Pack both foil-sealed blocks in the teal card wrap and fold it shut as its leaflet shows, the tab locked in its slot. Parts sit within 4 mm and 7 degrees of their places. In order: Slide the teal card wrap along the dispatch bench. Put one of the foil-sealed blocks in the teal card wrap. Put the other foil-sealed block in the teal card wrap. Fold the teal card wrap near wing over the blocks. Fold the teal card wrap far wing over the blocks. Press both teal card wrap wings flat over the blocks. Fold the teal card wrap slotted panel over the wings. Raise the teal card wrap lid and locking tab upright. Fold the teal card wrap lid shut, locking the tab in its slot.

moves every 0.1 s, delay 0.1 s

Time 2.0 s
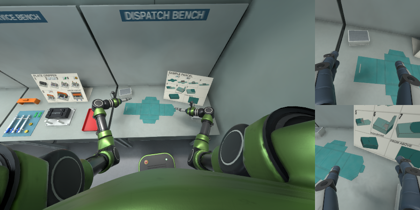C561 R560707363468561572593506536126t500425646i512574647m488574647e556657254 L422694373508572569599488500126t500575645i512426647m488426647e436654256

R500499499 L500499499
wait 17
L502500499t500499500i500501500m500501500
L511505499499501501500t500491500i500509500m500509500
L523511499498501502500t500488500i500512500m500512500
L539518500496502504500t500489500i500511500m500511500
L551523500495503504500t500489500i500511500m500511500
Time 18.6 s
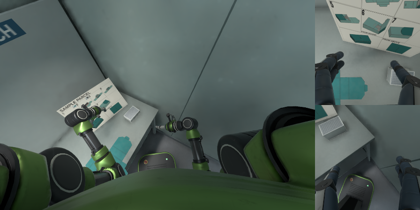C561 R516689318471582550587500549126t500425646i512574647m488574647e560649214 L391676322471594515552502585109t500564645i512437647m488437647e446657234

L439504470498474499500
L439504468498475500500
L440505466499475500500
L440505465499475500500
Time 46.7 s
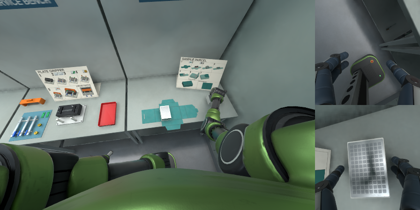C561 R640714388542590506501507400110t500436645i512563647m488563647e577643292 L414702254477597512546500589088t500553645i512448647m488448646e503636247

Rt500509500i500492500m500492500
Rt500513500i500488500m500488500
Rt500512500i500488500m500488500
Rt500512499i500488500m500488500
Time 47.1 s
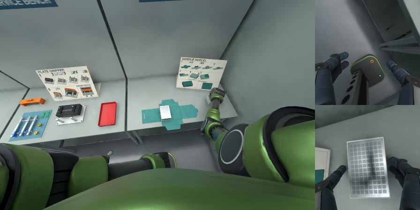C561 R640714388542590507501507400095t500443645i512556647m488556647e577643292 L414702254477597512546500589088t500553645i512448647m488448646e503636247

Rt500512495i500488495m500488495
Rt500504500i500498500m500498500
Rt500516501i500491501m500490501
Rt500528499i500481501m500480501
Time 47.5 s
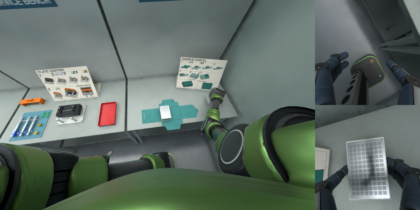C561 R640714388542590506501507400080t500451643i512547645m488548645e577643292 L414702254477597512546500589088t500553645i512448647m488448646e503636247

Rt500531495i500475498m500474498
Rt500531494i500473497m500472497
Rt500535493i500470496m500469496
Rm500468496
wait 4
R499497498
hold
hold
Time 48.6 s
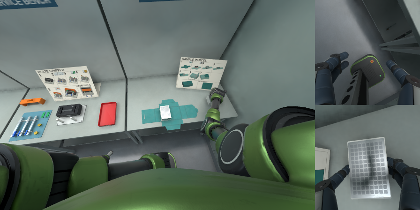C561 R640714388542590506501507400077t500454645i512548646m488549646e577643292 L414702254477597512546500589088t500553645i512448647m488448646e503636247

hold
R499485499 Lt500495500i500504500m500505500
R498472499500499500500 Lt500487494i500512494m500513494
R494458497500497500500 Lt500487493i500512493m500513492
